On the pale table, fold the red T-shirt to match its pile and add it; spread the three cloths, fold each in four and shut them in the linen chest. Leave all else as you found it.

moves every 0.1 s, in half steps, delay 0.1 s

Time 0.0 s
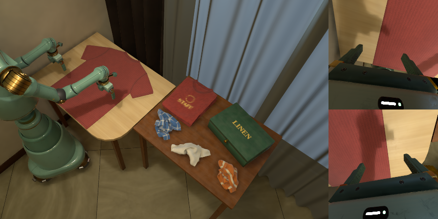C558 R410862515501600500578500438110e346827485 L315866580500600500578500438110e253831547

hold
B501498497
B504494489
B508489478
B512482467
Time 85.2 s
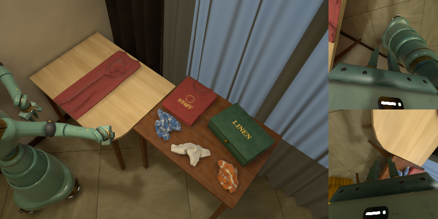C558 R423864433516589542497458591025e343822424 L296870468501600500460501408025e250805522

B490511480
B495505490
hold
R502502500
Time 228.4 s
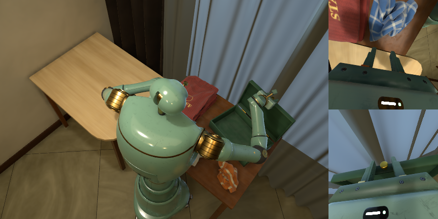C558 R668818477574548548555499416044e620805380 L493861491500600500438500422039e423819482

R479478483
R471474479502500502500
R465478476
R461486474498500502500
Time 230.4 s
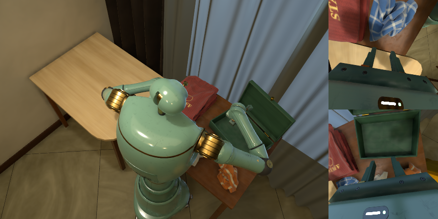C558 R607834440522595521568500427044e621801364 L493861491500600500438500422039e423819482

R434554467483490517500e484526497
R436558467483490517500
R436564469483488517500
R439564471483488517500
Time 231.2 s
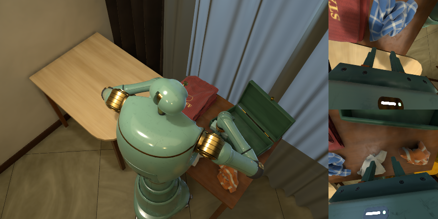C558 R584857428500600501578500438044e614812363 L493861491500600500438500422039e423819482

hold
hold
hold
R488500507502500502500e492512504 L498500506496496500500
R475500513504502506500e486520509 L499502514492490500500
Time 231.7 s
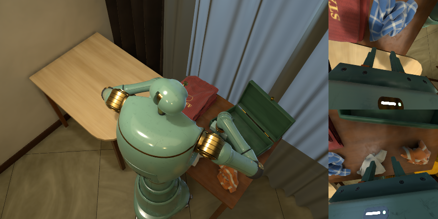C558 R583857429499600501578501437044e613813363 L493861492500600499439499421039e423818482

R459500522508504508500e481524515 L499506522486482503500
R447502528510506510497e475528517 L499508528482476503500
R441504531513508511500e469532517 L499510530480474503500
R445506531513508511500e469532513 L499512530480474501500
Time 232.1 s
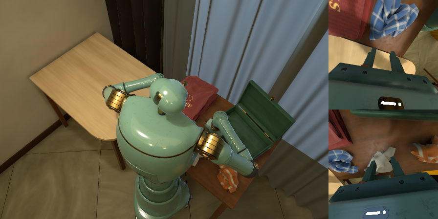C558 R574857434494600507575509435041e610817366 L493862497499599488450489414039e424817484

R447506528513506511500e466532510 L499512528480474501500
R449508528513506511500e464532506 L499512526480476503500
R449510528513506513500e462530504 L501512524480474503500
R453510528513506511500e462528502 L501512522482474503500
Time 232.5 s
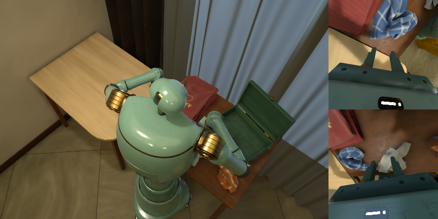C558 R563859440486598517571522433041e603824368 L493865503501596472468474409039e427817486

R455510526513506511500e462526498 L501514520482474503500
R455512526513508511497 L501516520480474501500
R459514524513508511500 L501516518480474501500
R461516524513506511500 L503516516480474503497
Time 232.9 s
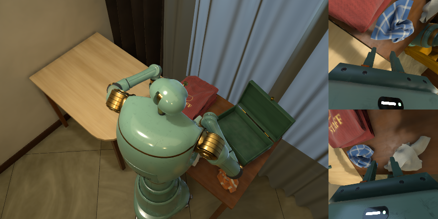C558 R552863447478594527564535432038e592831368 L494869508507590457488458410039e431816488

R465516524513506511500 L503516514480474503500
R467516522513508511500 L503516512482474503500
R469518519513508511500 L502518510482474503500
R471518519515506511500 L504518508480474503500
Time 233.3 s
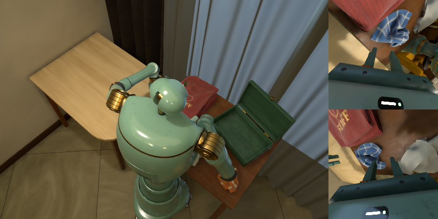C558 R546866452472589535558545432038e587834367 L494872510514584448505447416036e434816489

R475518517513506511500 L504518508480474501500
R477520517513506511497 L504518506482476501500
R479520517513506511497 L502518502482476503500
R481520515513506511500 L504518500482476503500
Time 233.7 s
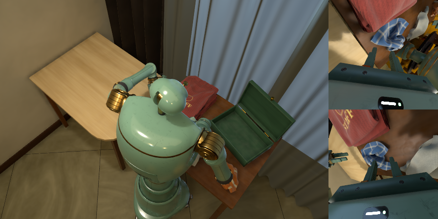C558 R540870456467583544551556434035e582836364 L495876512523576439520435427036e439816489

R483522513508506508500 L502522500488482503500
R486526511504504504500 L502522500494490500500
R488530511 L502524498
R488534511 L500528498
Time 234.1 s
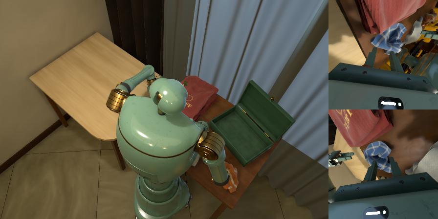C558 R537876459464579550545561435035e578837362 L496881512530570436529429436036e443817489

R490538510 L502530496
R492542508 L502530496
R494546508 L504532494
R496546508 L502532494
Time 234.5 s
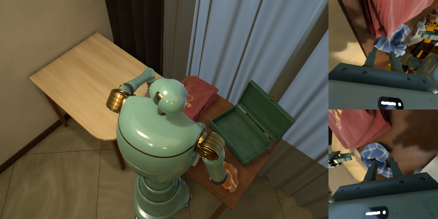C558 R535886461464579550545561435035e574838364 L496889511530570436529429436036e449818489

R498536506 L502526494
R498524504 L502516496
R500512500 L502508496
L500502498
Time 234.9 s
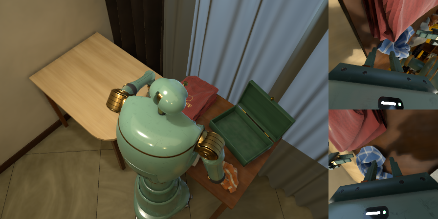C558 R534892462464579550545561436035e573839366 L497893510530571436529429436036e452818488

hold
hold
R500502500 L502498498506500504500
R500504500 L504496492512500507500
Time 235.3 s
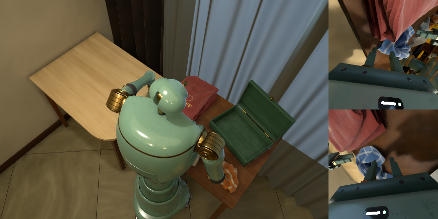C558 R534892462464579550545561435035e573839365 L497893510529572437530431434036e451819488

R498504500 L505496484523498511500
R498506500 L509494478529498515497
R500508500 L509494478533498516500
R500508500 L509494480533498516500
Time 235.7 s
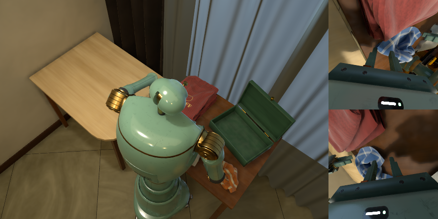C558 R534894462464579550546561435035e573839366 L498892506521586454537449422033e437822483

R500506500 L509494484533498514500
R500506500 L507496488533498514500e481510483
L504500492533498516500
R498502500 L502500496533498516497
